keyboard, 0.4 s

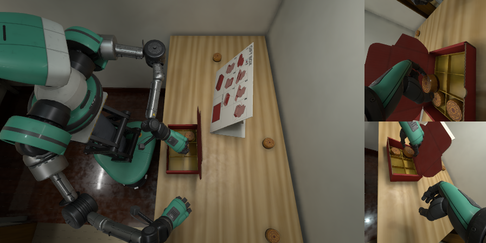R -52 828 -17, 1 100 0, 67 0 74, 20, tips 15 29 124, 21 64 125, 4 64 125, -13 65 122, -27 67 109. L -24 862 253, 32 90 29, -69 2 73, 35, tips 15 -12 124, 15 -79 125, 6 -45 62, -10 -43 56, -22 -42 51. Base. Camera 1758, -3 92 40, 100 3 0

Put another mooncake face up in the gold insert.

L> d25 f28 x15
